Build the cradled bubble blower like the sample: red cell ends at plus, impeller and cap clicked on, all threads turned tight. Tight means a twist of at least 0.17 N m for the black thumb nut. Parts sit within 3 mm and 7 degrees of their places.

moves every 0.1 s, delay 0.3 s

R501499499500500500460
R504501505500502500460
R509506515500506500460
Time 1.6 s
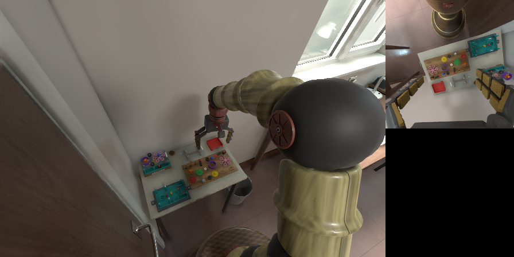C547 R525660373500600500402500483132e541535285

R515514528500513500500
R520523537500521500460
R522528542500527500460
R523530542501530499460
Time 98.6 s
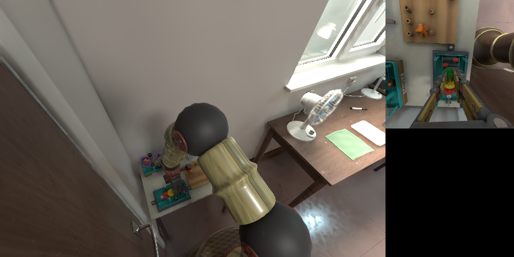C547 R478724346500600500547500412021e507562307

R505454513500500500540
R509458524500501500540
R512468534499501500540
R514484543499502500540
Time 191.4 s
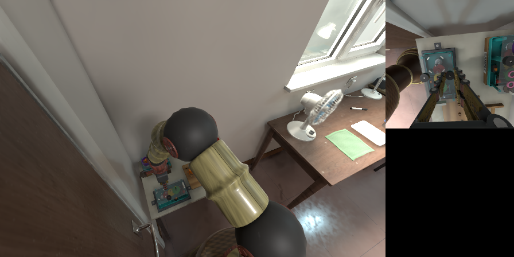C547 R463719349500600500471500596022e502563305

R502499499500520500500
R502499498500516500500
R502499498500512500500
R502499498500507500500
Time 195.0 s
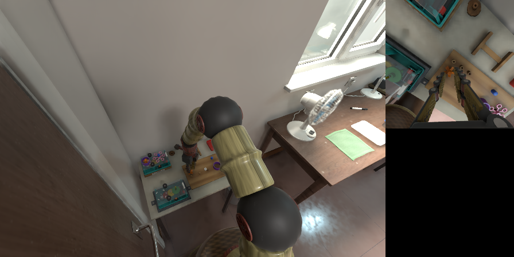C547 R497728378500600500545500590024e519570324

hold
hold
R501498499500500500476
hold
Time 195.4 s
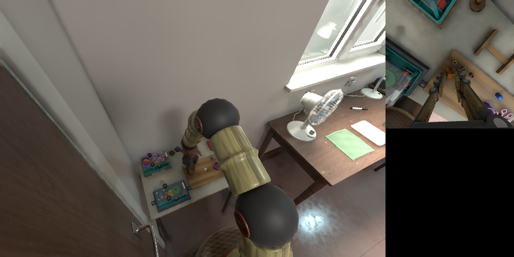C548 R497732378500600500545500590024e518574326

hold
hold
hold
hold
hold
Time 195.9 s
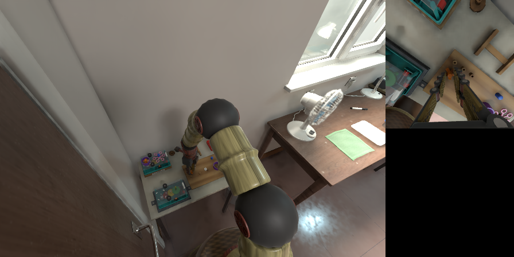C547 R497732378500600500545500590018e518574326

hold
hold
hold
hold
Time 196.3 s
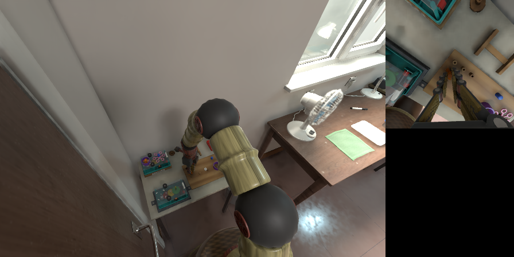C547 R497732378500600500545500590010e518574326

hold
R500486498
R498472496
R490460488
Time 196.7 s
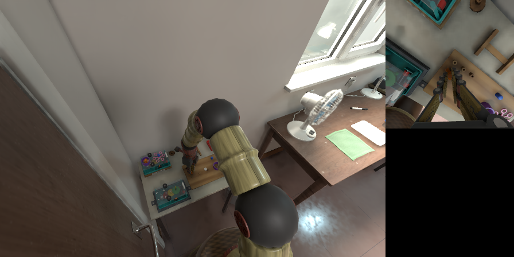C547 R497732378500600500545500590010e518574326

R482459478
R472465470
R467474464
R464483461
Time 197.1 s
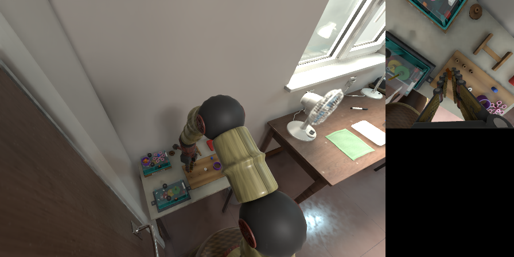C548 R494720374500600500545500589010e519567320

R463488460
R463491460
R464492459
R464494460
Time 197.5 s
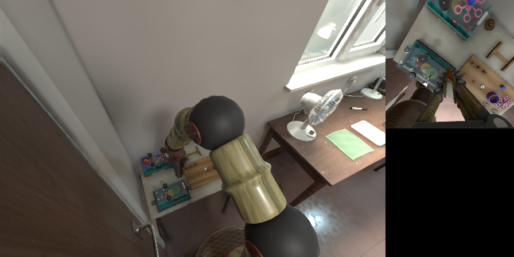C547 R478710358500600501545499589010e513557305

R467498462
R476504473
R486508484
R495507493
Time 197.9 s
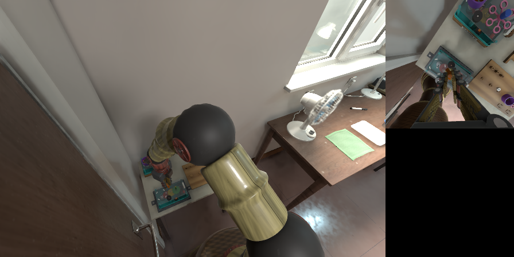C547 R465708343501600500545499589010e508555298

R499502498
hold
hold
hold
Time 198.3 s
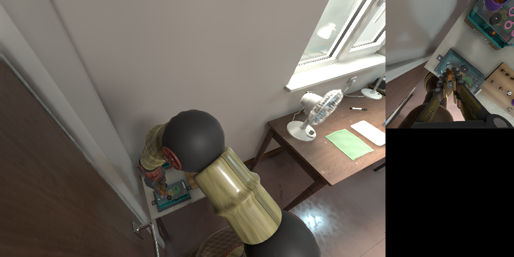C547 R460711337500600499545500590010e504556296

hold
R501501499
R502503498
R502506498
R502507498
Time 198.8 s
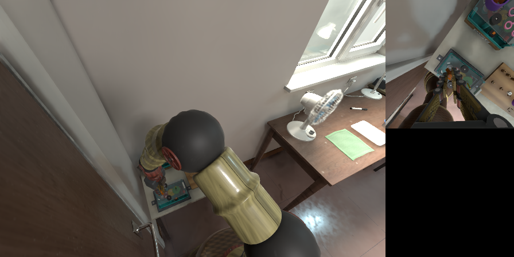C547 R459711338500600499545501589010e503556296

R501508499
R501507499
R501505499
hold
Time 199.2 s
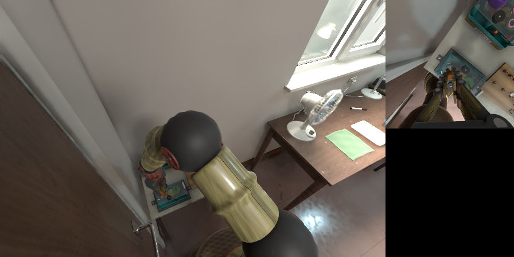C547 R460714337500600499545501590010e502558297

hold
R502504499
R503508498
R504512497
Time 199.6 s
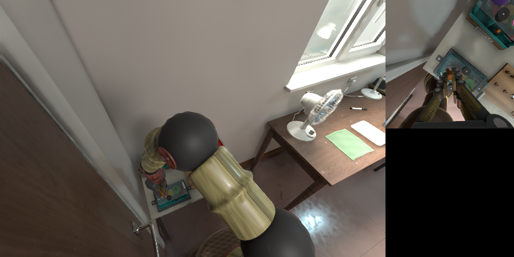C547 R459716337500600499545501590010e501559298

R504515496
R504516496
hold
hold
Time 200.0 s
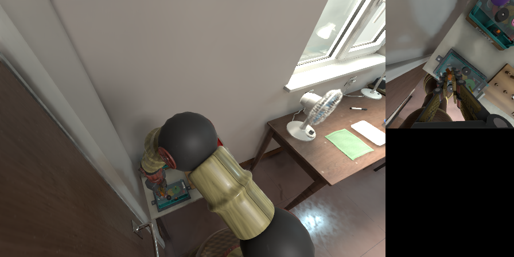C547 R459717338499600500545500589009e500560299

R503507497
R502500499499500499510
R502499499
Re494496505
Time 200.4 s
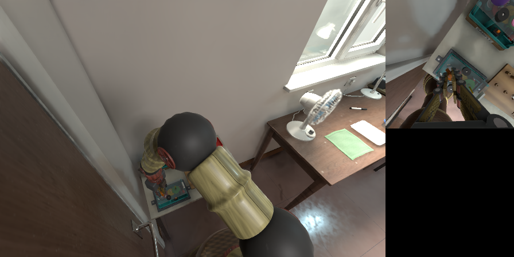C547 R458717338499600500545500589009e500560299

hold
R502498498
hold
hold
